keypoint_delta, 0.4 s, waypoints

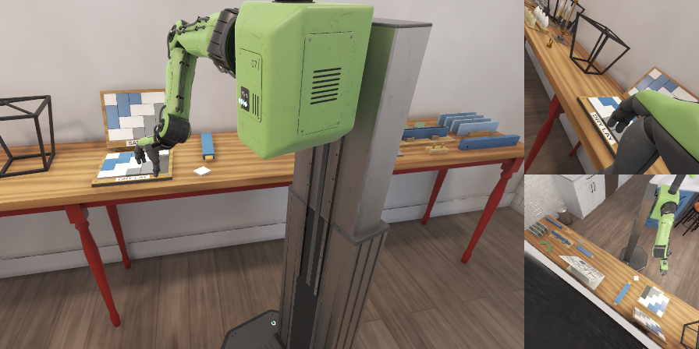R -356 490 870, -20 97 13, -72 -24 65, 64, tips 15 7 125, 24 86 125, 6 86 126, -10 40 66. Base. Camera 628, 1 51 86, 100 -2 0

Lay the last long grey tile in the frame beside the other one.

R505499504496500503502501497t500500500i500500500m500500500r500500500 B454504408
